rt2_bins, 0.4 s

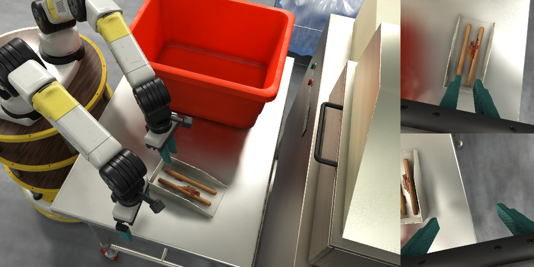R 642 -453 1047, 0 0 -100, 0 -100 0, 110. L 660 -235 1025, 16 -3 -99, -17 -99 0, 25. Camera 865 -743 1982, -12 53 -84, 96 28 4

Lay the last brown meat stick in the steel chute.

1 128 128 128 128 128 128 0 128 128 128 128 128 128 197
